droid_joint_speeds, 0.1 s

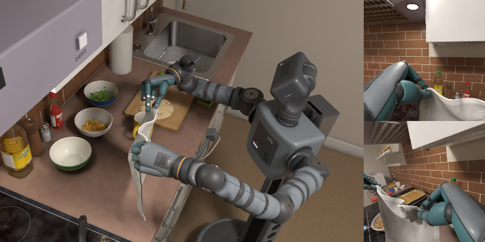R joints 75 50 -26 113 63 -73 75, 509 -142 345, 45 70 -55, 89 -29 36, 0, tips 15 39 125, 17 54 126, 6 45 63, -10 43 56, -22 42 50. L joints 104 27 -60 50 113 -53 8, 615 47 391, 16 -79 -60, -82 23 -52, 0, tips 16 -38 126, 16 -53 126, 6 -45 63, -10 -43 56, -22 -42 51. Torso joints 701. Camera 868 664 1116, -38 -63 -68, -90 41 12

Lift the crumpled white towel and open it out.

[-0.20, -0.05, -0.02, 0.20, -0.23, -0.06, 0.58, 1.00, 0.000, 0.000, 0.000, 0.000, 0.000, 0.000, 0.000, 0.000, 0.000, 0.000, 0.000, 0.000, 0.000, 0.000, 0.000, 0.29, -0.07, -0.05, 0.07, -0.33, 0.10, -0.12, 1.00, 0.000, 0.000, 0.000, 0.000, 0.000, 0.000, 0.000, 0.000, 0.000, 0.000, 0.000, 0.000, 0.000, 0.000, 0.000, 0.000]
